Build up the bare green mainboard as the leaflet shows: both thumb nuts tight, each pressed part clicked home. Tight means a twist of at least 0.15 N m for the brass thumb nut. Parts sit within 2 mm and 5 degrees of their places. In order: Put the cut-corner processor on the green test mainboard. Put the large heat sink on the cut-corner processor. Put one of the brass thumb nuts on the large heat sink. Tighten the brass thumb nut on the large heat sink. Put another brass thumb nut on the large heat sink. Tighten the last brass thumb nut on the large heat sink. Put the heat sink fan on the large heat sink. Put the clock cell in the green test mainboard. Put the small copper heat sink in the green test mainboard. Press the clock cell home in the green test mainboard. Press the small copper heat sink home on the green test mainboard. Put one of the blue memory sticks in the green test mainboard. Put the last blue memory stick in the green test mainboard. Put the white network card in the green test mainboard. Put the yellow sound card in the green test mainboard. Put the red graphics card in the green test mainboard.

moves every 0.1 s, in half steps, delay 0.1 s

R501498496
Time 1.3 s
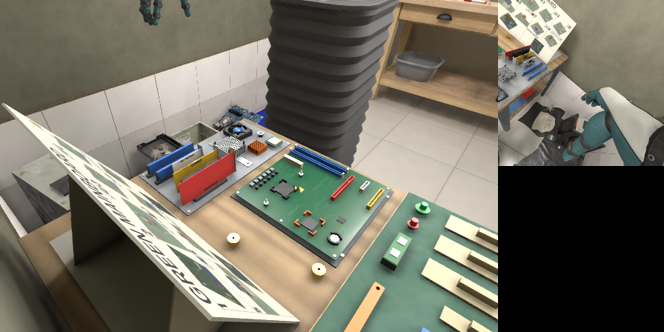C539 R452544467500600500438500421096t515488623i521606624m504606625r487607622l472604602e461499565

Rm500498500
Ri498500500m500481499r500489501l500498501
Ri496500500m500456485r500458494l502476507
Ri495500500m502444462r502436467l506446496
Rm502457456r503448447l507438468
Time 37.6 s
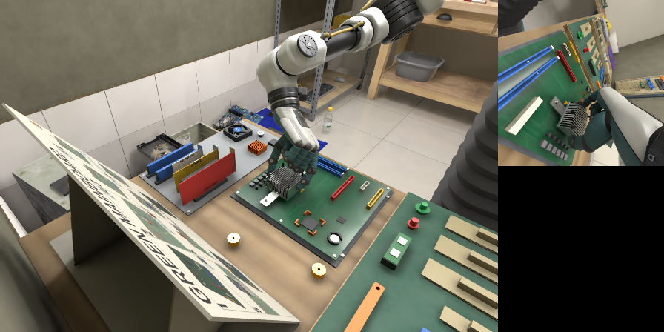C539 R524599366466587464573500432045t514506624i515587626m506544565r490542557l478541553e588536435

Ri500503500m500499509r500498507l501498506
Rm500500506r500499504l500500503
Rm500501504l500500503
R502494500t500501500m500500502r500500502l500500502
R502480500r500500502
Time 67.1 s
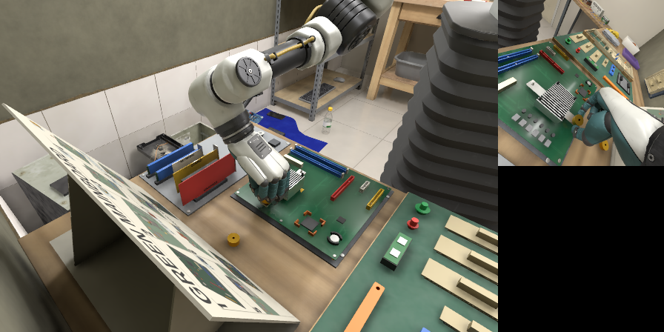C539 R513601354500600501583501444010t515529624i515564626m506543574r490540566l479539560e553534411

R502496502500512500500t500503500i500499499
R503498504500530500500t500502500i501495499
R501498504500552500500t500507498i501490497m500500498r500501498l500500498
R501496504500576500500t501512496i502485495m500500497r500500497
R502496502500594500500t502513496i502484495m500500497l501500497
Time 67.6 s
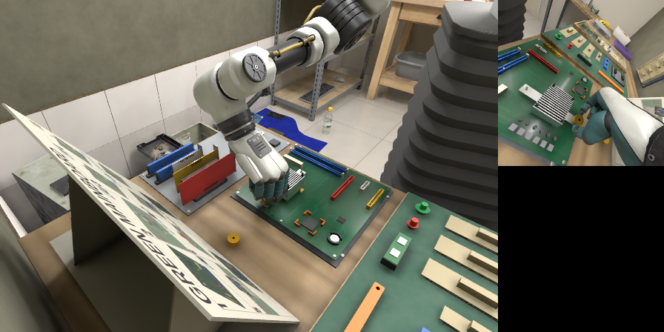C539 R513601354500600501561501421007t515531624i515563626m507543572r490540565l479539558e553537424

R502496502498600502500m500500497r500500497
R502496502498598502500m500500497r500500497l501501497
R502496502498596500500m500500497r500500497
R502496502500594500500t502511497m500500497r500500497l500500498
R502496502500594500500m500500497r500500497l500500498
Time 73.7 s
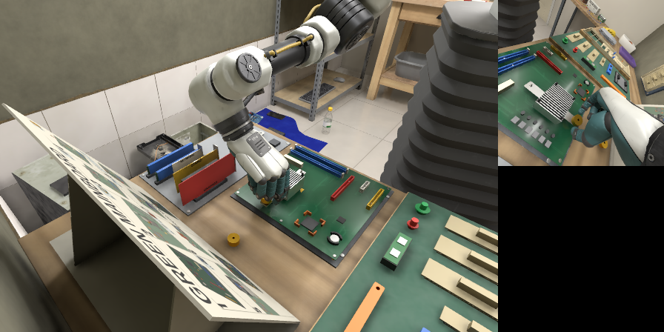C539 R513601354500600500583500445016t515525624i515569626m506543574r490540566l479539559e552534411

hold
hold
R504496499t500503500i500495500
R504496499500502500500t500504500i500494500
Rt500504500i500494500
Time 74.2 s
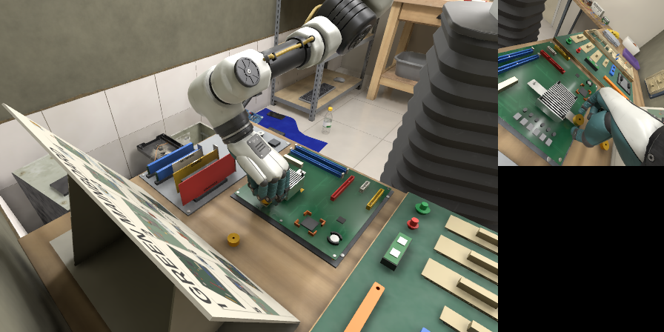C539 R513601355500600501583500444014t515526624i515567626m506543574r490540566l479539559e553534411

R502496502498504500500t500504500i500493500
R502494502498506500500t500504500i500498499
R502496502500512500500i500499499
R502496502500530500500t500504499i501492498m500500499
R502496502500552500500t501508497i502486496m500500497r500500498l500501498
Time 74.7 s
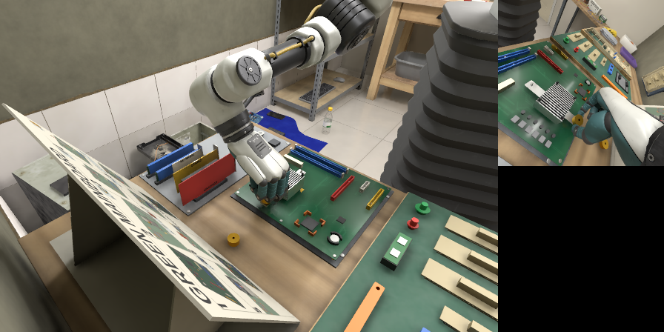C539 R513601354500600500580500439009t515530625i515564626m506543575r490540566l479539559e553535415

R503496504500576502500t502513496i503482495r500500497l501500497
R503496504500592502500m500500497l501501497
R503496504500600500500i503484495m500500497r500500497l501501498
R503496504498598500500m500500497r500500497l501500498
R502496502498596500500m500500497l500500498
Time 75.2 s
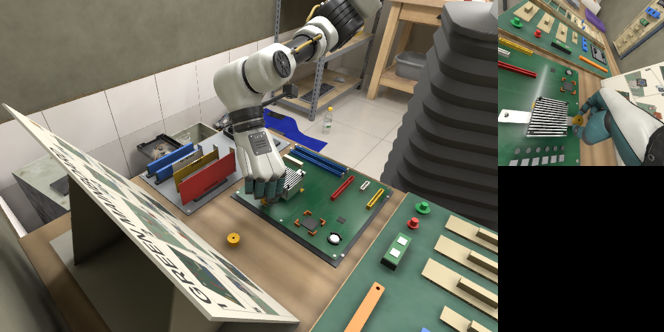C539 R513601354500600501517501402007t514531624i516562626m506544570r490541562l479540556e557540438

R504496501498594500500m500500497r500500497l500500498
R504496501500594500500
R504496501500598502500m500500497r500501497l500501498
R504496501500600502500
R504496501500606502500t504512496m500500497l500501498
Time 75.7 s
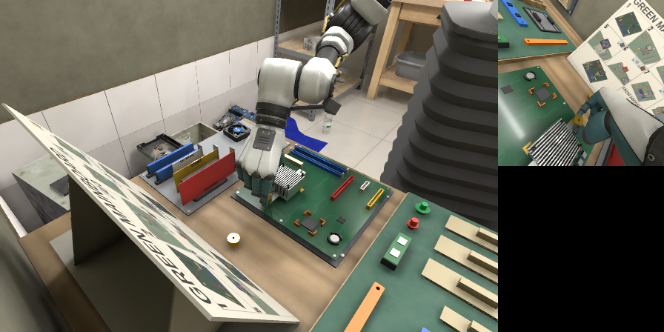C539 R513601354501600500451500413007t514531624i516562626m506544566r490541558l479541553e570549442

R502496502502612500500m500501498r499501498
R502496502502616500500
R504496501502618502500
R504496499502618502500
R504496499502620502500
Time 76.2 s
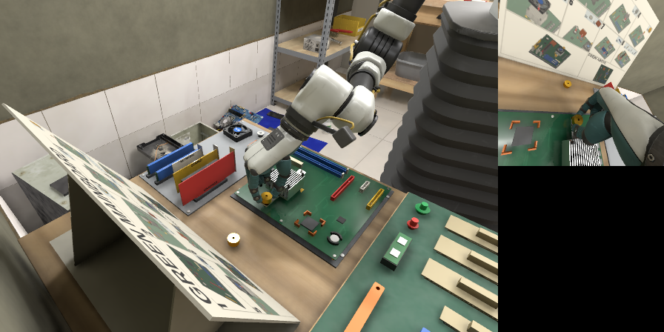C539 R513601355501600499400501495008t516531624i516562626m506545563r490542556l478541551e584556423

R504496499502620500500
R504496499502618500500
R504496497502618500500
R504494497502618500500
R504494497502616500500
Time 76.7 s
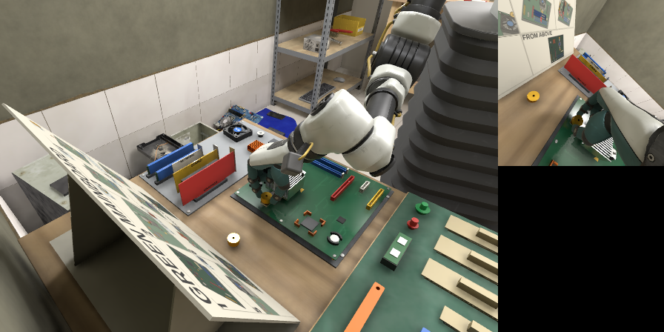C539 R513601355500600499438501579008t515530624i517561626m506545563r490542556l478541551e581548397

R502494498502608498500t504514496i501486495m500501499r500501500
R502494500502594498500
R504494499502562500500
hold
hold
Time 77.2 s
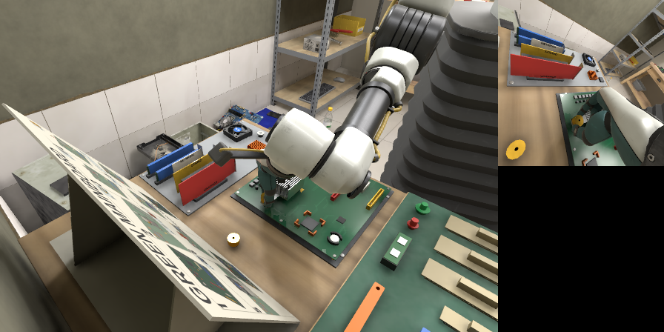C539 R513601355500600500496500600008t515530624i515561626m506546563r490542556l478541551e572533382

hold
R502494500t503510498i502490497
Rt500503499i500497499
Rt500499500i500501500
R502494500t500496500i500503500
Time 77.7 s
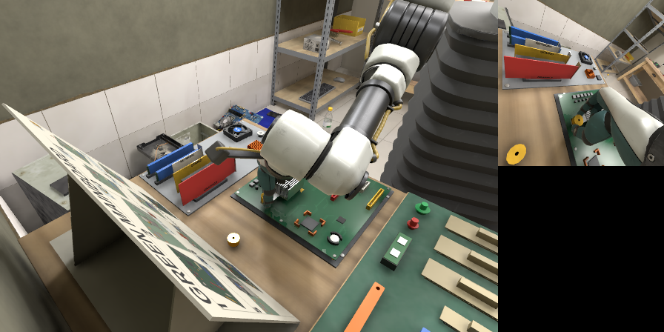C539 R513601355500600500496500600010t515529624i515563626m506546563r490542556l478541551e572532381

Rt500494500i500506500m500500501
Ri500507499m500501503r500499504l500499504
Rt500498500i500505499m500499505l500499503
Ri500501500m500498508r500497504l501497504
R502492502500496500500m500498507r500499505l501499504
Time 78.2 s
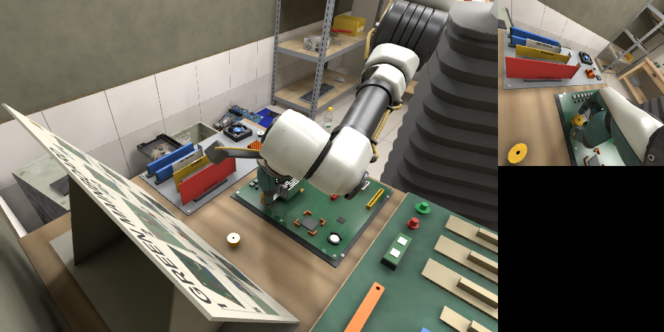C539 R513601354500600500496500600017t515524624i515570625m507544569r490540561l479539555e572532381

R502480502500482500500m500498505r500499505l501499504
R502470502500462500500m500500503r500501503
R505474503500432500500m500500502r500500502l500500502
R505486503500406500500
R505496503500390500500r500500501
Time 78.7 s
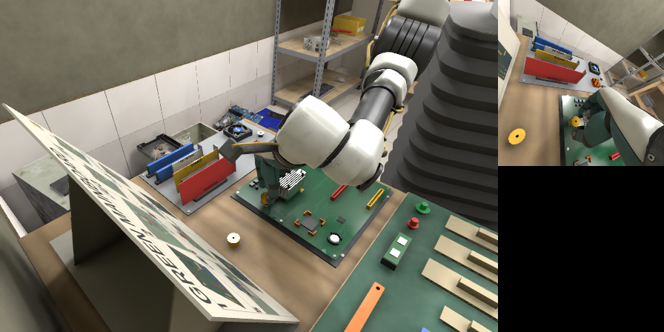C539 R513597355500600500450500587017t515525624i515569626m507543574r490540565l478539559e577543391

R502498502500384500500r500500501
R502498500500384500500
R502496500500384500500
R502496500500384500500
R502496502498384500500
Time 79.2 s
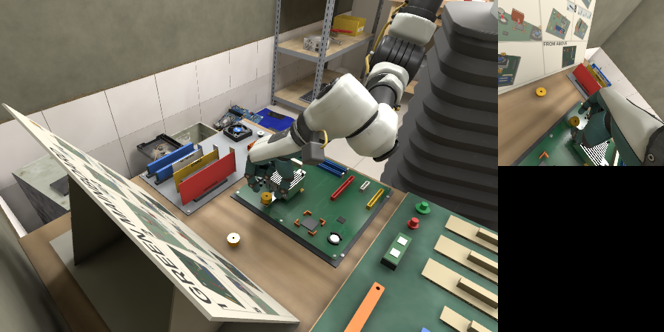C539 R513597355501600501402501520017t515525624i515569626m507543574r490540566l478539559e584555415

R502498502498384500500
R502498502498384500500
R502498500500384500500
R502496500500386500500
R502496498498392498500
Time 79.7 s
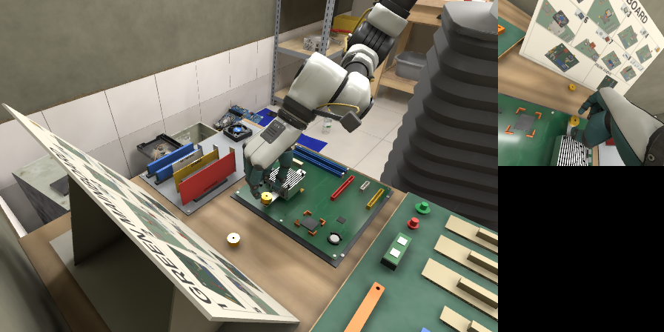C539 R513597355499600501432500426017t515525624i515569626m507543574r490540566l479539559e574552439

R500496500498396498500
R500498500500402498500
R500498500500404498500
R500496498500408498500
R500496500500406498500
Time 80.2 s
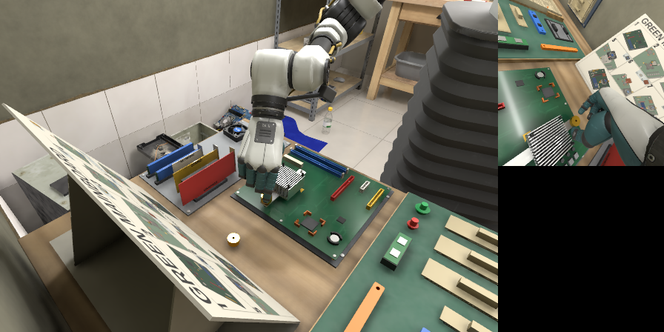C539 R513597355499600501498501400017t515525624i515569626m507543574r490540566l479539559e558541443

R500496500500406498500
R500496498500400498500
R500496498500398498500
R502506498500410498500
R504520499500432498500
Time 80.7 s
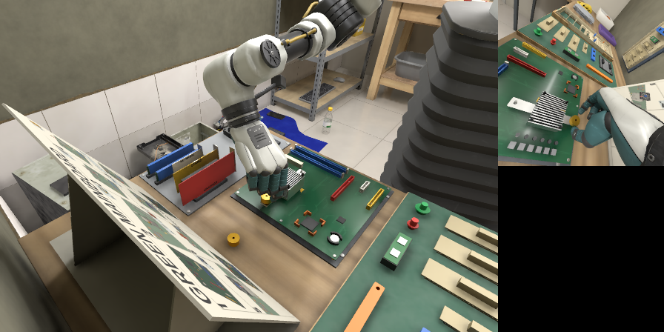C539 R512598355500600500573500431017t515525624i515569626m507543574r490540566l479539559e552536422

R506522501502462500500
R504510501502484500500
hold
hold
hold
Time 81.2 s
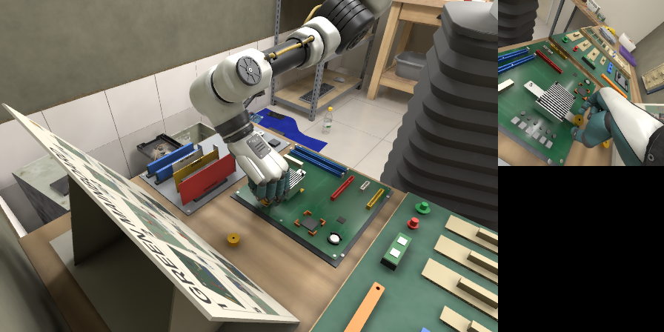C539 R513601355500600500580500440017t515525624i515569626m507543574r490540566l479539559e553534413

Rt500504501i500494500
R504496499
R504496501500502502500t500504500i500494500
R504496501500504502500t500506500i501494500
R502496502500508500500i500498500
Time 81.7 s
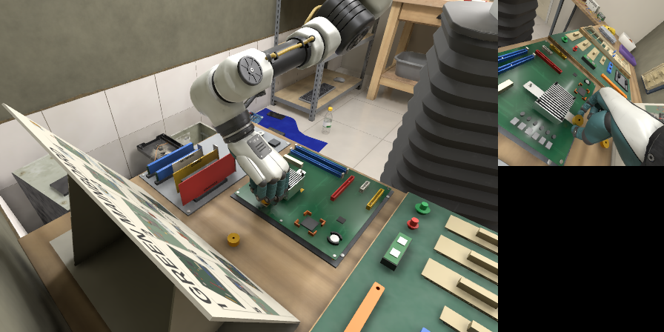C539 R513601354500600500579501439009t515529625i516563626m507543574r490540566l479539559e553535414

R502496502498512500500t500500499i500497499
R502498502500530500500t500505498i501492497r500500499
R502498502500550502500t501510497i502487496m500500497r500500497l501500498
R501496504500576500500t501515496i502484495
R501496504500592500500t502514496m500500497r500500497l501501497
